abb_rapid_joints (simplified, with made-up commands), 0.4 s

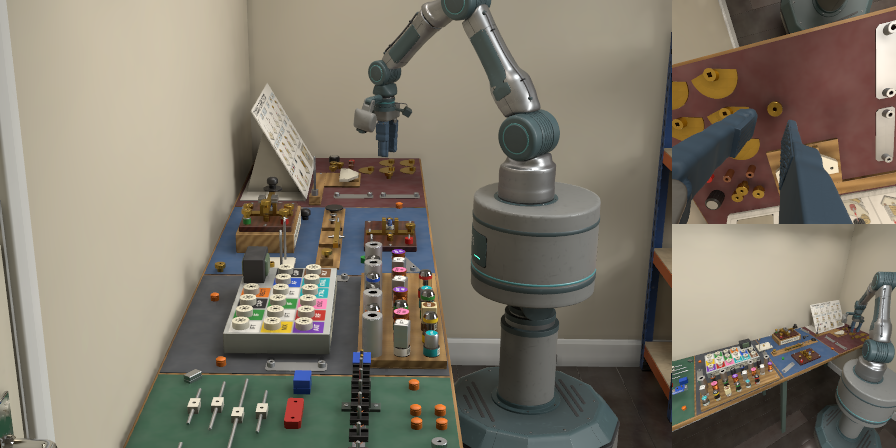R joints 52 28 106 0 46 -13, 356 -412 848, 0 0 -100, 63 78 0, 34. Torso joints 63. Base. Camera 842 2542 1626, -11 -94 -32, -99 12 -1
MoveAbsJ [51.7,27.9,106.0,0.2,46.0,-13.2], v10, fine, tool0;
g_MoveTo 33.7;
Set_torso [63.2];
Set_base [0.0,0.0,0.0];

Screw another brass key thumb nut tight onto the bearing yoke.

MoveAbsJ [51.6,30.2,107.3,-0.1,42.0,-12.8], v80, fine, tool0;
Set_base [0.1,-0.3,0.0];
